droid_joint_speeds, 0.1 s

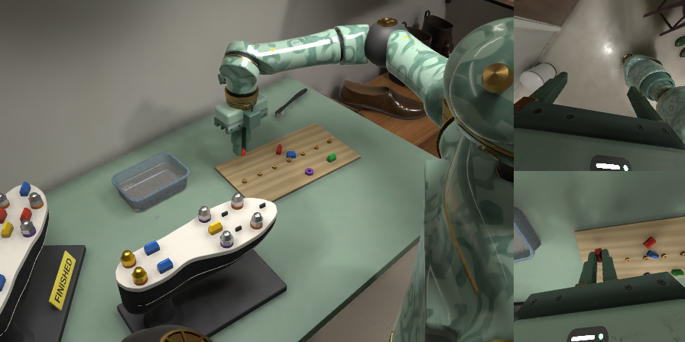R joints 88 67 -84 93 -126 100 30, 506 -415 66, 1 1 -100, -57 -82 -1, 11. L joints 126 13 70 109 24 116 14, 202 579 301, 0 0 -100, 0 -100 0, 110. Torso joints 260. Base. Camera 273 466 787, 16 -74 -66, -97 -23 2

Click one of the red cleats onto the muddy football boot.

[0.23, -0.07, -0.03, 0.43, -0.08, 0.27, -0.33, 1.00, 0.00, 0.00, 0.00, 0.00, 0.00, 0.00, 0.00, 0.00, 0.000, 0.000, 0.000, 0.00]
